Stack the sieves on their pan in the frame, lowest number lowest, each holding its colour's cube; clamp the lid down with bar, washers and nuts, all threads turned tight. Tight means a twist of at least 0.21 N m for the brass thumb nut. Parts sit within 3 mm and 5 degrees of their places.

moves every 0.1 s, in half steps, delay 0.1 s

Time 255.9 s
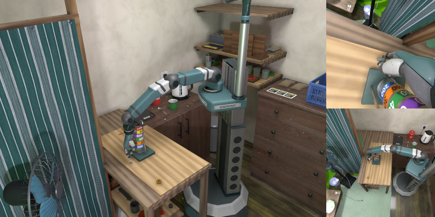C528 R447759600559580513422560483000t533580594i529610621m506539568e506663645

R500526500
R500532500
R500530500
R500522500
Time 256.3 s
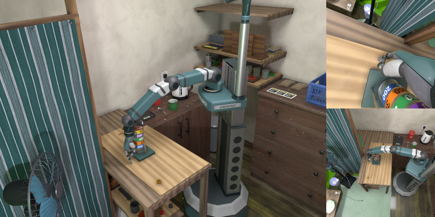C528 R447763600559580513422560483000t533578595i529610621m506540564e506666645

R498514501
hold
R501502502
R505500497
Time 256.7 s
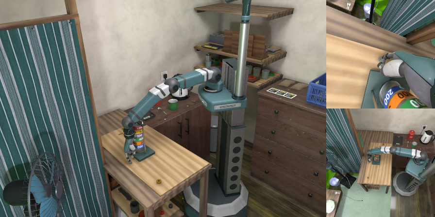C528 R447766600559580513422560483000t533578595i529610622m506540564e506670645

R509500492500498500500
R513500487500496500500
R518500480500494500500
R524500474500494500500
